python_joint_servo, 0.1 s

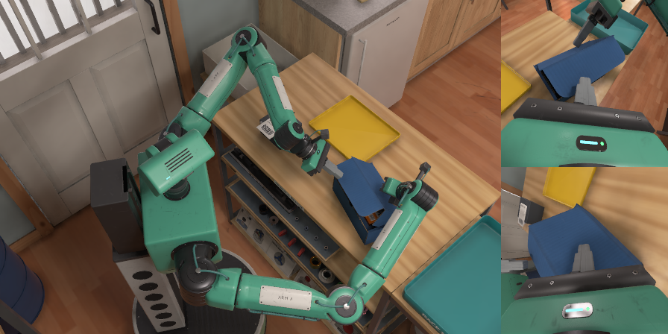R joints 84 22 -61 67 -71 88 -11, 696 -33 1012, -14 65 -75, 81 -35 -46, 0. L joints 122 36 -104 126 -117 54 73, 552 23 1058, 67 -42 -61, -54 -84 0, 0. Torso joints 510. Base. Camera 171 -842 2404, 7 58 -81, 98 -19 -5
right.servo_j([1.462, 0.380, -1.071, 1.174, -1.236, 1.543, -0.192])
right.gripper.move(0.000)
left.servo_j([2.127, 0.635, -1.814, 2.203, -2.037, 0.951, 1.278])
left.gripper.move(0.000)
torso.move(0.510)
base.move(0.000, 0.000, 0.000)

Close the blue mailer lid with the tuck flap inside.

right.servo_j([1.462, 0.379, -1.072, 1.176, -1.237, 1.542, -0.191])
left.servo_j([2.110, 0.534, -1.806, 2.084, -2.012, 0.923, 1.252])
